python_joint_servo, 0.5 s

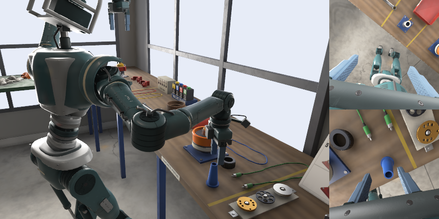R joints 114 116 -112 110 -100 93 -143, 243 -559 117, 1 0 -100, -67 -75 0, 58. L joints 158 16 -129 71 -28 105 -140, 398 124 530, 0 0 -100, 0 -100 0, 110. Torso joints 441. Base. Camera -443 -896 568, 71 61 -35, 65 -76 0
right.servo_j([1.996, 2.027, -1.956, 1.919, -1.743, 1.626, -2.491])
right.gripper.move(0.058)
left.servo_j([2.765, 0.282, -2.246, 1.242, -0.483, 1.834, -2.444])
left.gripper.move(0.110)
torso.move(0.441)
base.move(0.000, 0.000, 0.000)

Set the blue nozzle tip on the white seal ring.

right.servo_j([1.987, 2.056, -2.138, 1.889, -1.811, 1.449, -2.511])
left.servo_j([2.765, 0.282, -2.246, 1.241, -0.483, 1.836, -2.444])
